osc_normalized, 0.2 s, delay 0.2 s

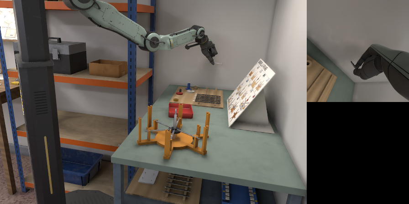R 949 102 199, 42 -28 -86, 72 68 13, 0, tips 19 47 148, 22 67 150, 8 54 76, -13 51 67. Base. Camera -207 -1142 470, 47 82 -32, 87 -49 3

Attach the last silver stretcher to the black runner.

[-0.002, 0.003, 0.041, 0.000, 0.000, 0.000, 1.00, 0.000, 0.000, 0.000, 0.000, 0.000, 0.000, 0.000, 0.000, 0.000, 0.000, 0.000, 0.000, 0.000, 0.000, 0.000]
